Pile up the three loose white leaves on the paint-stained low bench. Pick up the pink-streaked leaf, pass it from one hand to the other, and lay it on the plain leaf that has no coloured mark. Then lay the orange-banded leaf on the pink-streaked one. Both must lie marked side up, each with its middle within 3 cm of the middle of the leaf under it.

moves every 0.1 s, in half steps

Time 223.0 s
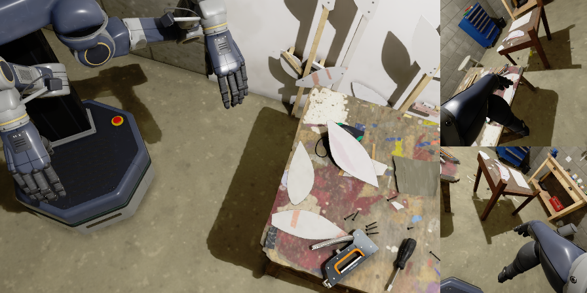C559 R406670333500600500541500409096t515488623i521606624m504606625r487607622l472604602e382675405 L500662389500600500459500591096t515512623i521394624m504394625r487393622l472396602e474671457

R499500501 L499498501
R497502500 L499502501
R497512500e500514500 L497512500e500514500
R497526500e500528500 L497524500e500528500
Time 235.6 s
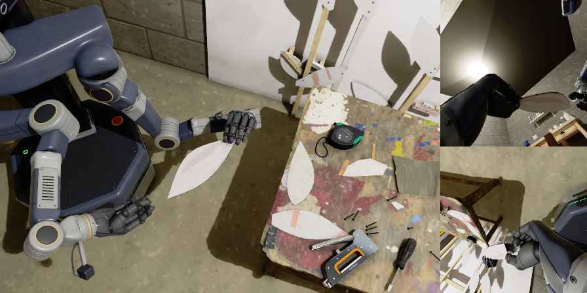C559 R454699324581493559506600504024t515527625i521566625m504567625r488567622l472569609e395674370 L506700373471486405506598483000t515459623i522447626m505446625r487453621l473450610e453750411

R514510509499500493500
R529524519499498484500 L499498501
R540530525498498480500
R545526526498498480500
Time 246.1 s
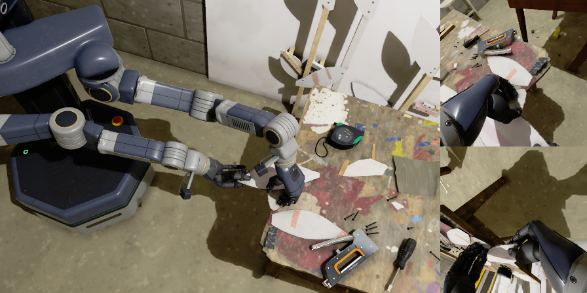C559 R520731357600498496502600503000t514542624i521554625m504554626r488546620l473550610e395694379 L540726342470595502426475563026t515473624i521430626m504434625r488433621l473431610e488705408

L496502501i500501500
R497498500500500500500
Li500502500
Li500502500
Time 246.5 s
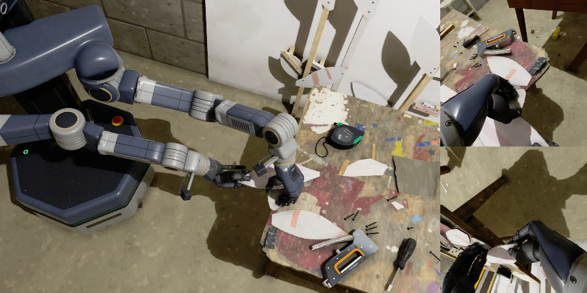C559 R520731357600498497502600503000t514542624i521554625m504554626r488546620l473550610e395694379 L540726342470595502426475563025t515473624i521432626m504435625r488433621l473431610e488706408

Rt501518493i499490496m500492496 Li500502500m500498501r500499501
Rt500506498i500497499m500497499
Rt500499500i500501500m500501500r500501500l500501500
Rt500498500i500502500m501502500r500503500l500503500
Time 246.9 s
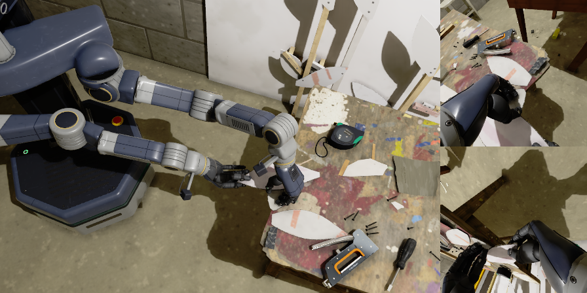C559 R520731357600498497502600503001t514540624i521555625m504556626r488546620l473551609e395694379 L540726342470595502426475563024t515473624i521433626m504434625r488433622l473431610e488706408

Rt500497500i500503500m500503500r500504500l500504500 Lm501497501
Rt500497500i500504500m500504500r500505500l500505500
Rt500489500i500510500m500510500r500516501l500516500
hold
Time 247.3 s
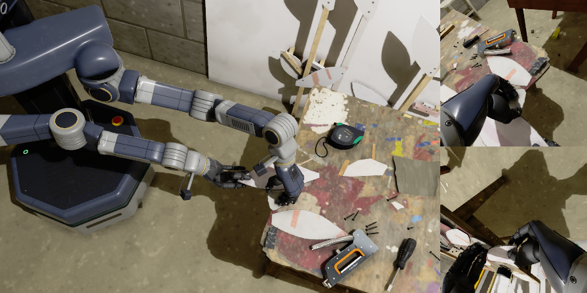C559 R520731357600498497502600503015t514533624i521562625m504563626r488557620l472562610e395694379 L540726342470595502426475563024t515473624i521433626m505434625r488433622l473431610e488706408

Rt501492500r499513501l499510500
Rl500504500 Lr499499500
Lm499497501
hold
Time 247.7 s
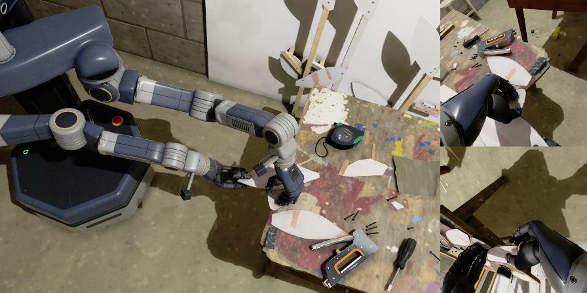C559 R520731357600498497502600503024t515528624i521566625m504567626r487566621l472569610e395694379 L540726342470595502426475563024t515473624i521433626m504434625r487433621l473431610e488706408

R494496500
R479496501500498500500 Lm500497502
R462496501500496500500
R446500493500496500500e486476572
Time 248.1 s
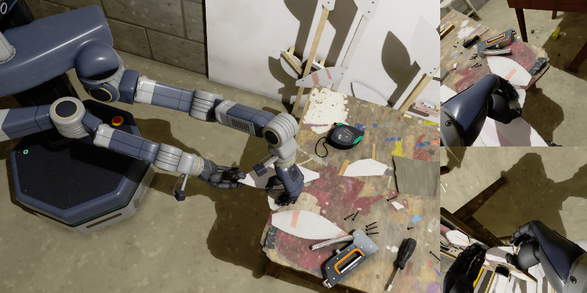C559 R514731357600498499502600503024t515527624i521566625m504567626r487566621l472569610e394693387 L540726342470595502426475563024t515473624i521433626m504434625r487433621l473431610e488706408

R440500483500494500500e487472556 L500504503r501499500
R443500458500494500500 L513504507r501500500
R451500431500494500500 L527504513e500494486
R452500416500492500500 L534504515m499495502e500492483
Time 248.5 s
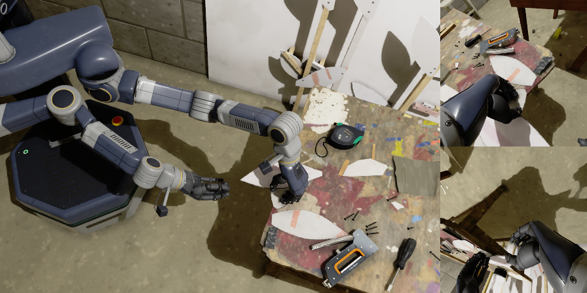C559 R502731346600498504502600504024t515527624i521566625m504567626r487566621l472569610e392688394 L543726344469595502426475563023t515473624i521433626m504435625r488434621l473431610e488705407

R452498413499492499500 L534504515
R455498418499492499500 L535504516r500499501
R461498427500492500500 L535504516m499494502
R467500443 L532504513m499493502
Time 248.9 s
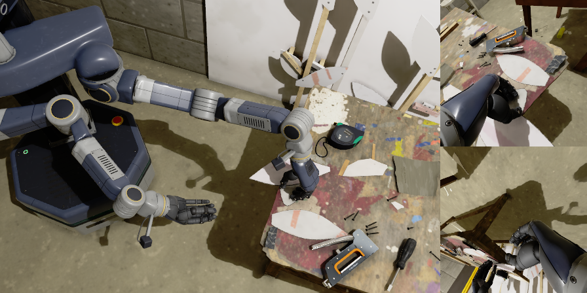C559 R493731329600498510502600504024t515527624i521566625m504567626r487566621l472569610e394688385 L551726347469595502426475563024t515473624i521433626m504435625r488434621l473431610e489700404

R477500461500496500500 L528504512r499498501
R489500483 L518504510m500493502
hold
R500498500 Lr500497500
Lm500494502
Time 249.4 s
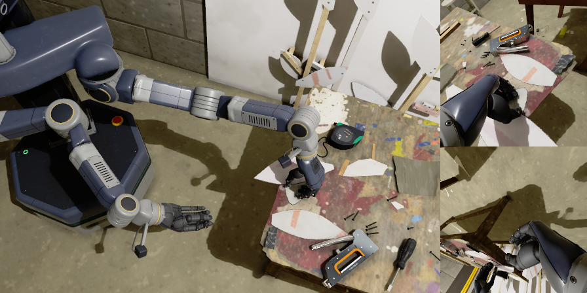C559 R491731325599498511502600504024t515527624i521566625m504567626r487566621l472569610e395688382 L555726348469595502426475563024t515473624i521433626m504434625r487434622l473431610e490696402

hold
hold
R482488495500496500500 L507504510
R463476488500490500500e500478497 L515500516
R447462482500486500500 L511484512
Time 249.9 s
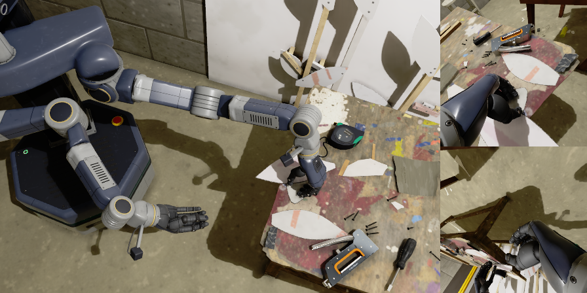C559 R487729324599498514502600504024t515527624i521566625m504567626r487566621l472569610e395685382 L556726349469595502426475563025t515473624i521433626m504433625r488432622l473431610e490694402

R433454476500482500500 L501466499501500499500
R424448473499478499500 L492466463504500493500m500501500r500501500
R420444471499476499500 L486480430510500487500m500504499r500502500
R420446471500476500500 L482492412513500485500m500505498
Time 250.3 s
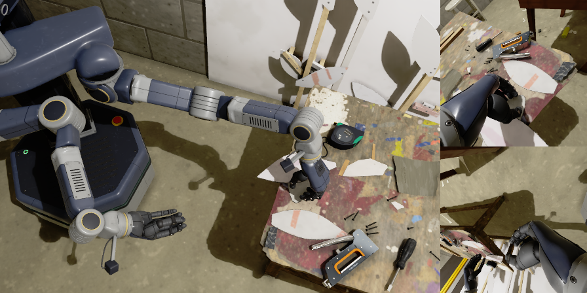C559 R471718319596498529501600504024t515527624i521566625m504567626r487566621l472569610e395679377 L556721342474596506425476562026t515473624i521433626m504430627r488432622l473431610e489689396

R420444471500478500500e500466453 L484498411512500486500
R420446471500478500500e498472449 L486508430509500489500
R421446473500476500500e498490446 L491518456506500492500
R426450474500476500500e496492446 L496528479
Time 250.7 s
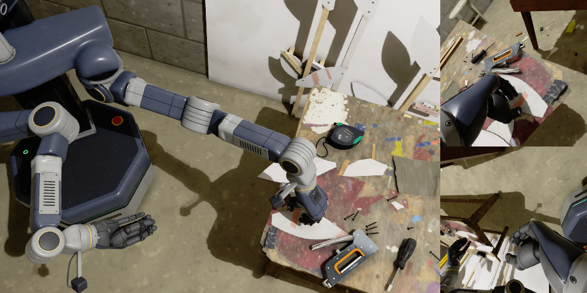C559 R453706314589498545500600504024t515527624i521566625m504567626r487566621l472569610e395674367 L553723327482597513423477560025t515473624i521433626m504433625r488433622l473431610e486686384

R433454476499480499500e493482449 L496528496
R447462482499484499500e492486457 L488518511
R463474488500488500500 L480504519
R482488493 L473504521
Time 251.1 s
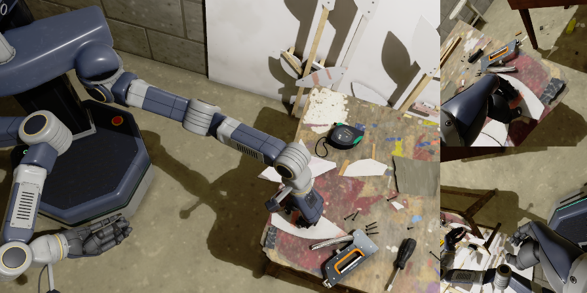C559 R441698310583498555500600504024t515527624i521566625m504567626r487566621l472569610e394671359 L552727327483598513423479560024t515473624i521434626m504433625r488433622l473431610e487693388

L467504518i500499500
L464504518501500501500
L464504518e504526533
L469504516i500499500e502520526
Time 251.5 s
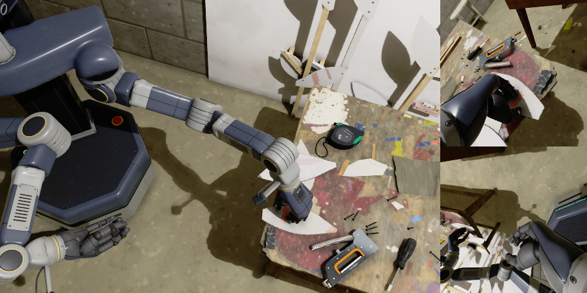C559 R440698309583498556500600504024t515527624i521566625m504567626r487566621l472569610e394671358 L545727331483598513423479560024t515473624i521434625m504433625r488433622l473431610e488700396

L473504512
L483504508
hold
hold
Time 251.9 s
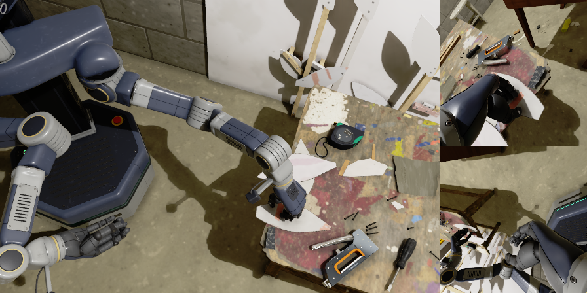C559 R440698309583498556500600504024t515527624i521566625m504567626r487566621l472569610e394671358 L541727332483598513423479560024t515473624i521435625m504433625r488433622l473431610e488703398

Li500498501
L494500503
L490482504500500500500
L486466505499502496500
L484466507490510487500
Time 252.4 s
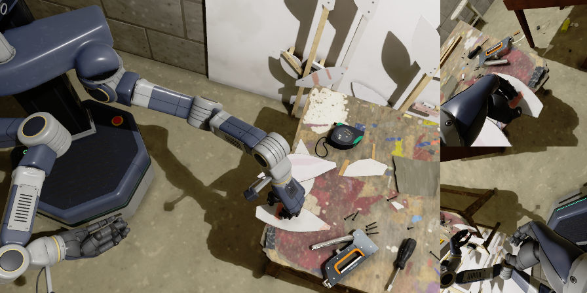C559 R441698309583498556500600504024t515527624i521566625m504567626r487566621l472569610e394671358 L540723333484598512423480561025t515473624i521433626m504433625r488433622l473431610e488702399

L481482507482514478500i500501500
L481494507481516474500
L481494507481516474500
L481494507479516476500
